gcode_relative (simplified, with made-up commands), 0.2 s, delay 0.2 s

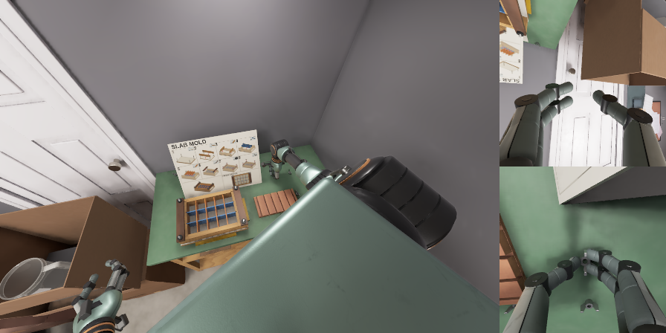R 440 -500 874, 1 -1 -100, 89 -46 1, 5, tips 0 -11 145, 12 12 146, -12 11 146. L 395 241 1142, 91 0 -42, -1 100 -2, 28, tips 0 23 145, 12 -22 146, -12 -22 146. Base. Camera 109 -48 1687, 46 -38 -80, -63 -77 0

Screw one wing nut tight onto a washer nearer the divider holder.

T1 G91 G1 X-1.9 Y24.0 Z30.2 A0.0 B0.0 C0.0 S0.0
T2 G91 G1 X0.0 Y0.0 Z0.0 A0.0 B0.0 C0.0 S27.6
